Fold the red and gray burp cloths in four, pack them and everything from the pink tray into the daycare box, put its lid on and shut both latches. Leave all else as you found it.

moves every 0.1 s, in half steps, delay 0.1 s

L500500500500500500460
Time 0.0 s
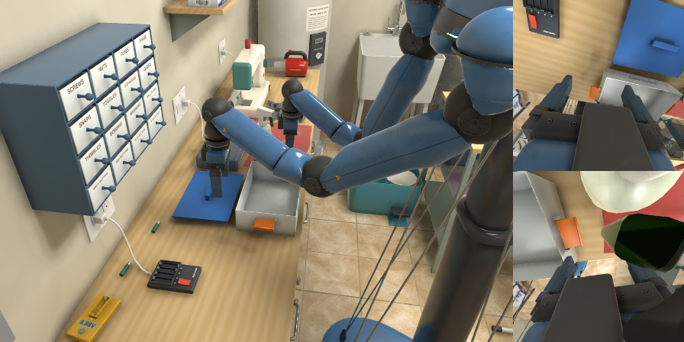C534 R532695580500600500511500599094e589661529 L475671488500600500511500599094e539634444

R497498503499498507500 L507504486503500505460
R493494510500496520500 L521508464506502513460
R492490515499492531500 L534514440507502519500
R489486518499490540500 L543518421507502521460
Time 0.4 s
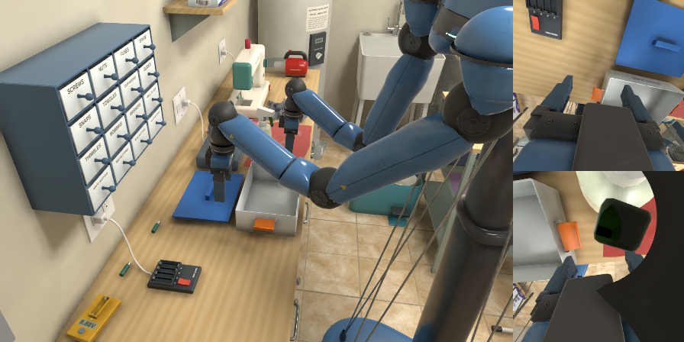C534 R530695581490600500508501600094e590662529 L478673483493600503512498599085e543639441

R488484521499490545500 L549522411504502518467
R486482522500490547500 L549524411500502513500
R484484523500490547500 L546524413497502508500
R484484523500490547500 L546524413496502506500
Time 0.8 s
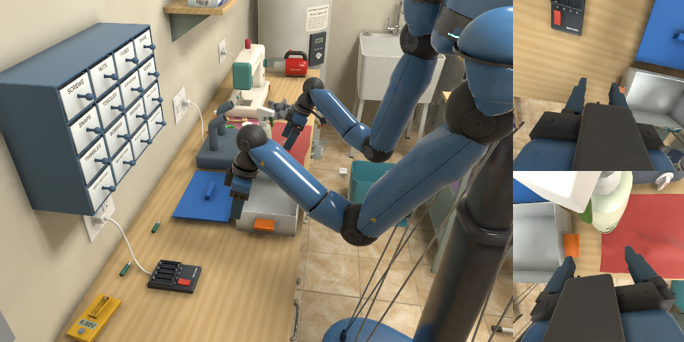C534 R528691586457590496499504600094e596663527 L488678464481598506514497599044e560655426

R484484523497488546500 L546524415495502504500
R486482522497488546500 L546524413497502503500
R488480521500490547500 L547524412499502507500
R490478520500490547500 L548524414500502509500
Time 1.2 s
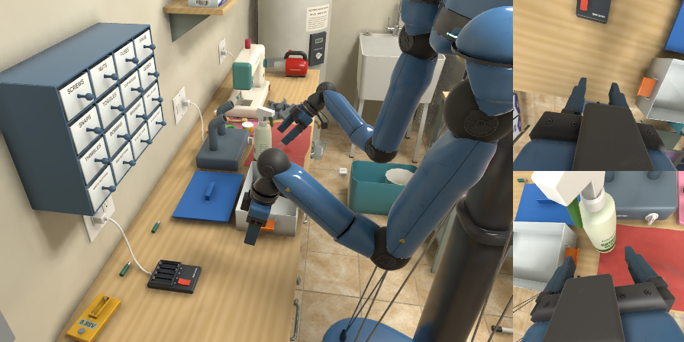C534 R524687591429570490489503599094e600663527 L498683444477597505516499599044e575662415

R493480519499492540500 L542520423501502511500
R494484516499494531500 L530514442500502509500
R495492509499496518500 L518508467498500505500
R497498503 L506504489
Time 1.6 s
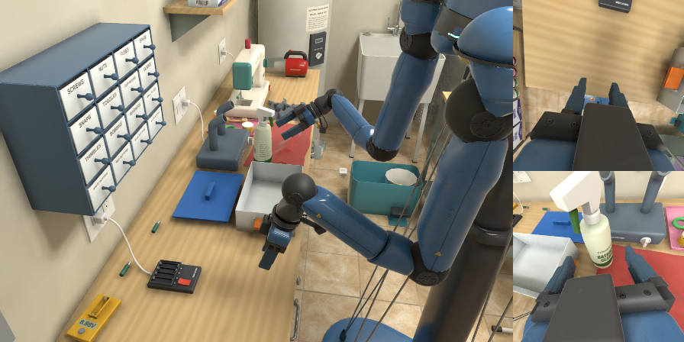C534 R523683595414548485483500599094e601663529 L507687429470595506517500598044e593665406

hold
R499500498500500500500
hold
hold
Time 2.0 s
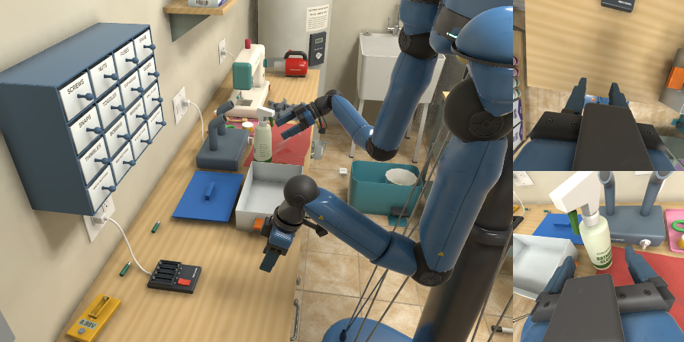C534 R522683595413547485482500598094e601663529 L507687429469595505517500599044e595665406

hold
R479512497
R455526492
R436534490
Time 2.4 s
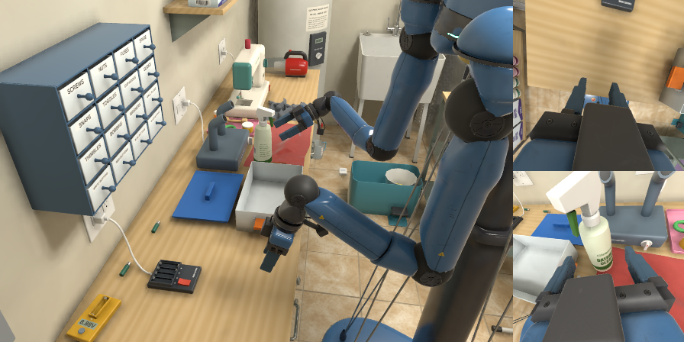C534 R521684595413547485483500598094e601663529 L507687429469595505517500599044e595665406

R429538489
R442530489
R463520491
R478512495
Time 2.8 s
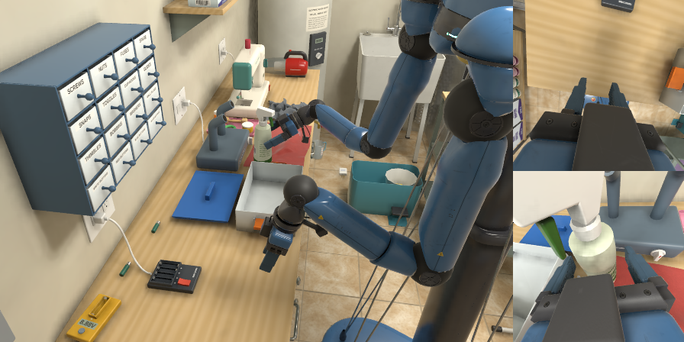C534 R506693592413547484482500598094e597662532 L507687429470595505517500599044e595665406

R486506498
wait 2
R500500500500500500460
R499500498500500500460
R499500498500500500460
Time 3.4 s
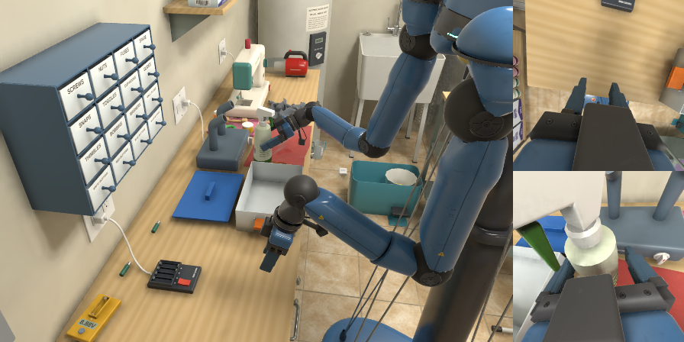C534 R503694592413547485482500598094e595662532 L507687429469595505517500599044e595665406

hold
hold
R500500500500500500460
R501500502500500500460
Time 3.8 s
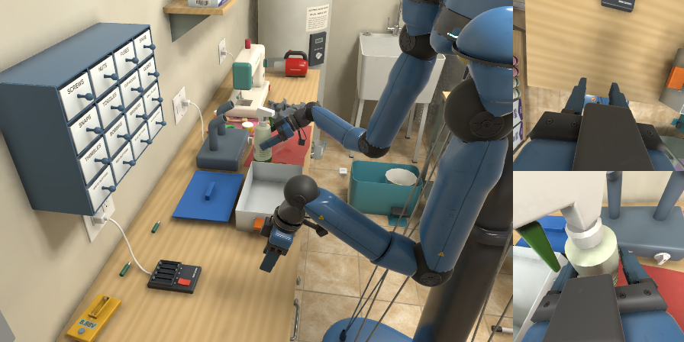C534 R503694591413547485482500598070e595662532 L507687429469595505517500599044e595665406

R501500502500500500490
R500500500500500500490
R500500500500500500490
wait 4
R500496500 L500494500
R500484500e500484500 L500482500e500484500
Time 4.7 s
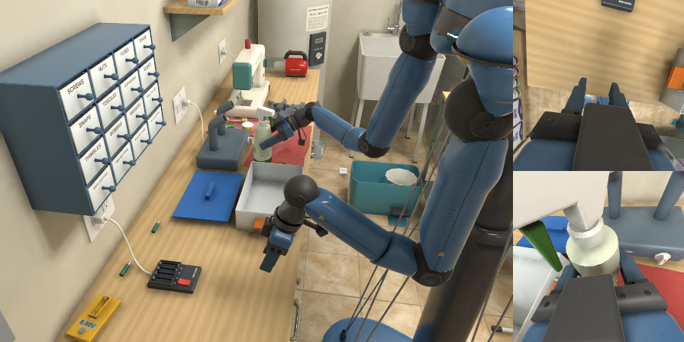C534 R503694591413547484482500598069e595662532 L507687429469595505517500599044e595665406

R500470500e498468501 L500472500e502468499
R501464502e499466503 L502472499e502466499
R503474501e499480503 L504484498e502482499
hold
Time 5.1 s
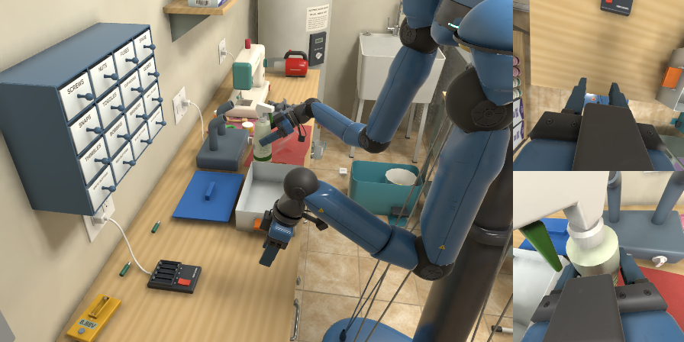C534 R502690592413547484482500598069e595657532 L507682429470595505517500599044e595660406

hold
hold
hold
R501492497
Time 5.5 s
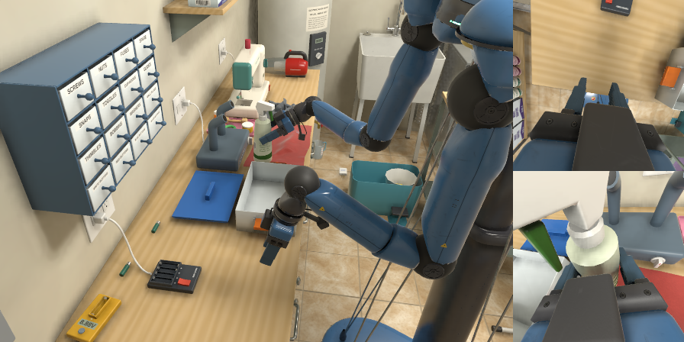C534 R503689592413547484482500598069e595656533 L507681429470595505517500599044e595659406

R503470497
R503444497
R501414497
R497396488
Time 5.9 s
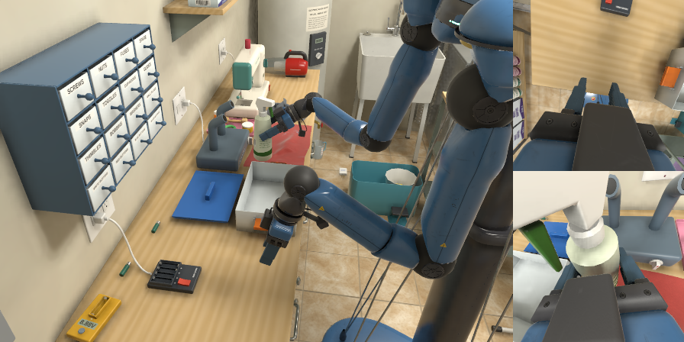C534 R503683591413547484483500598069e595656532 L507681429470595505517500599044e595659406

R481406460
R467434429
R457466407
R455488398
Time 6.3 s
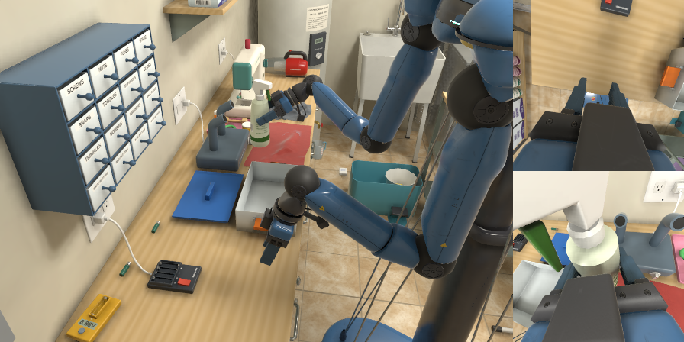C534 R500666586413548485483500598069e595657529 L507681429469595505517501599044e595659406

R453498394
R453500394
R454502396
R455504398
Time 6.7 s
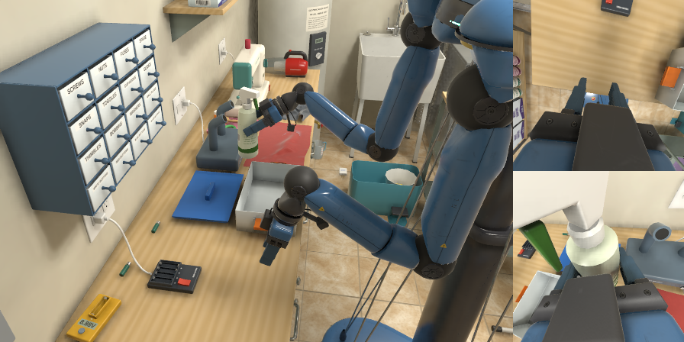C534 R488664560413547485483500598069e598658520 L507681429470595505517500599044e595659406

R452504397
R452506397
R454508396
R454510396
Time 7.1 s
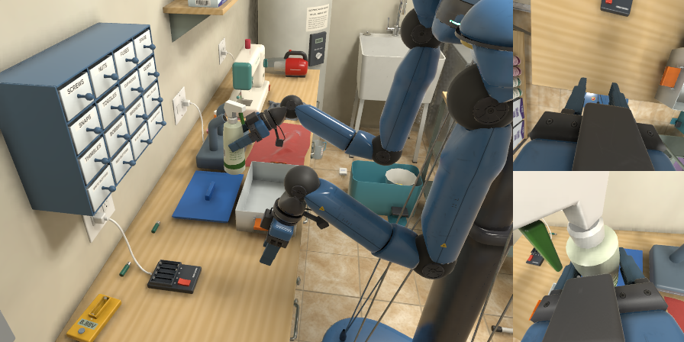C534 R477666537413547485483500598069e599658516 L507681429469595505517500599044e595659406

R455512398
R453514398
R453516398
R453518398
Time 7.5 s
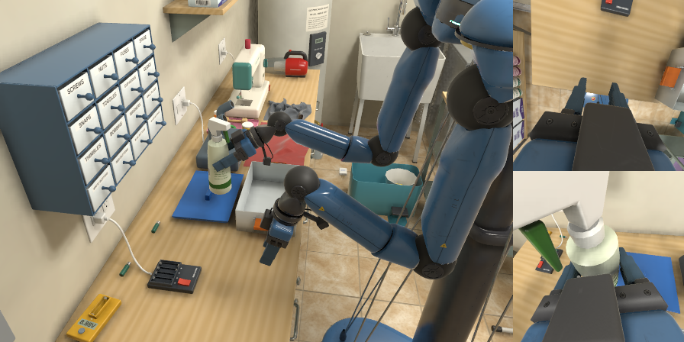C534 R466669514413547485483500598069e595658514 L507681429469595505517500599044e595659406

R453518398
R453518398
R453518398 L502498499
R455522402
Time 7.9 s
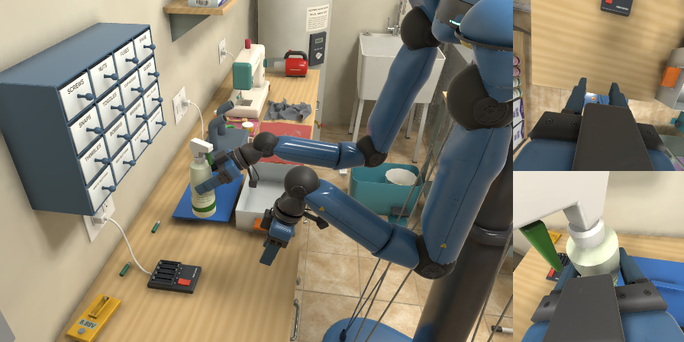C534 R455674491413547485483500598069e585656510 L507681429470595505517500599044e595659406

R467548425
R480572452
R492568477
R498548496
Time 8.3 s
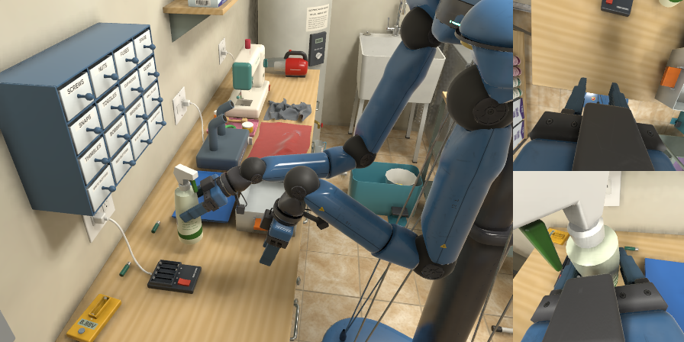C534 R448683475413547484483500598069e576653504 L507681429470595505517500599044e595659406

R502528504
R502516504500500500525
R501506502
hold
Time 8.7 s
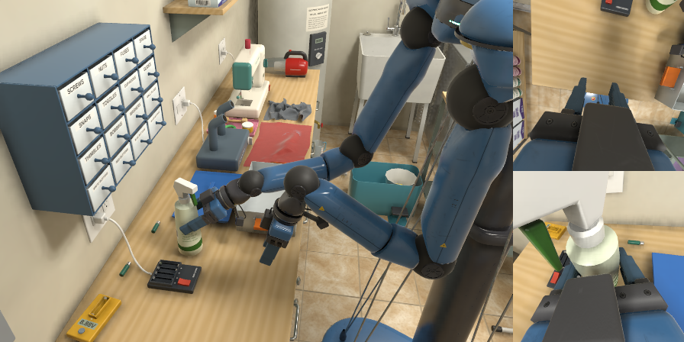C534 R447694474413547484482500598069e574652504 L507681429470595505517500599044e595659406

hold
R503504501
hold
hold
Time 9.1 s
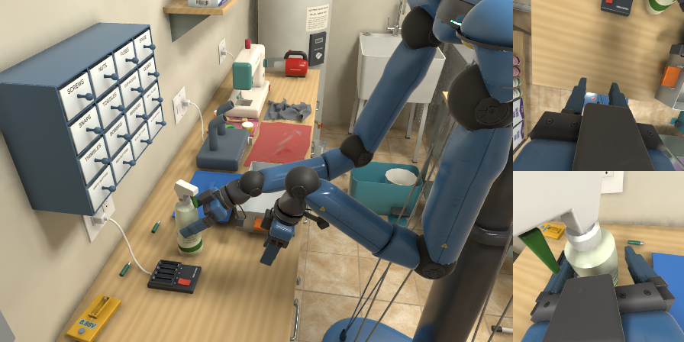C534 R447694474413547484482500598094e574652504 L507681429469595505517500599044e595659406

hold
hold
R521488501 L494500507
R541474507 L488502517501500497500
